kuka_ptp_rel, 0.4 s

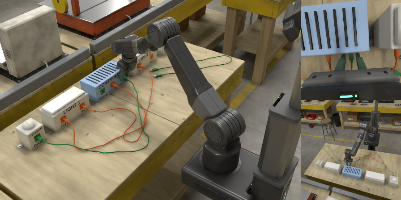R joints 13 58 55 5 51 -16, 741 -209 927, 27 0 -96, 1 -100 0, 30. Torso joints 488. Base. Camera -352 975 1987, 49 -63 -61, -80 -60 -2

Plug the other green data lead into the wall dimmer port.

PTP_REL {A1 0.79, A2 -2.95, A3 0.70, A4 3.23, A5 4.01, A6 -13.43}
